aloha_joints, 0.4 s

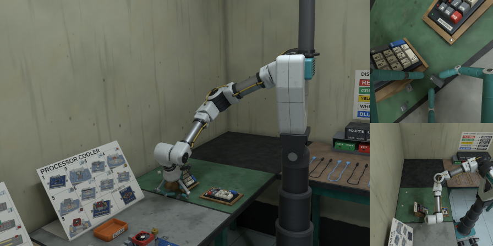R joints 68 8 -114 79 65 -88 -11, 528 -67 0, 3 -45 -89, -6 89 -45, 40, tips 0 -26 167, 23 13 168, -23 13 168. Torso joints 504. Base. Camera -156 1266 724, 42 -88 -24, -91 -42 -6
[1.187, 0.137, -1.986, 1.382, 1.135, -1.530, -0.192, 0.23, 0.000, -0.026, 0.167, 0.023, 0.013, 0.168, -0.023, 0.013, 0.168, 0.504, 0.000, 0.000, 0.000]

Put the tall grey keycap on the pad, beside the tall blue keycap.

[1.176, 0.133, -1.993, 1.367, 1.125, -1.517, -0.203, 0.14, 0.000, -0.017, 0.167, 0.014, 0.009, 0.168, -0.015, 0.009, 0.168, 0.504, 0.000, 0.000, 0.000]
